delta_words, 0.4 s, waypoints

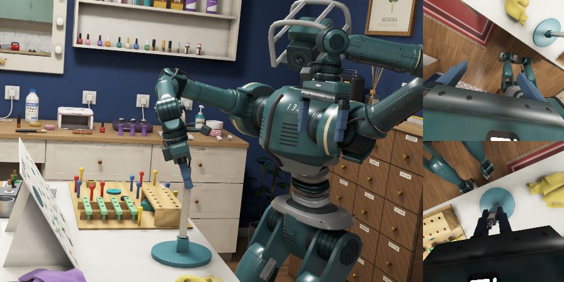R -26 390 1508, 33 94 4, 14 -1 -99, 19. L 273 185 1308, 0 100 0, -55 0 83, 110. Base. Camera 603, 2 17 98, 100 -10 0

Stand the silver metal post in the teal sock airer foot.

R down 9 ccw 1 close 19 L right 0 B499499500
